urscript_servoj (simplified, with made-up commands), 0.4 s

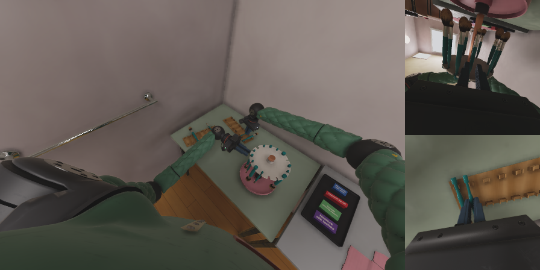R joints 69 21 -94 73 -104 73 94, 861 -25 812, -2 2 -100, 63 77 0, 8. L joints 13 14 -24 98 105 -84 103, 606 -43 922, -34 -94 -3, 94 -34 0, 15. Torso joints 810. Base. Camera 137 30 1565, 59 25 -77, 38 -92 0
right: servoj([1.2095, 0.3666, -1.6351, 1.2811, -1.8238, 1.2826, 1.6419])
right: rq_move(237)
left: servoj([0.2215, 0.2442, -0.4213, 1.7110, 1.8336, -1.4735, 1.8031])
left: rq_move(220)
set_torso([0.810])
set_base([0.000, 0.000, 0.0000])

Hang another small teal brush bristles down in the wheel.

right: servoj([1.1169, 0.5732, -1.4457, 1.3633, -1.3764, 1.4029, 1.4415])
right: rq_move(243)
left: servoj([0.4429, 0.3374, -0.5903, 1.7310, 1.5173, -1.5611, 1.9538])
set_base([0.000, 0.000, 0.0002])
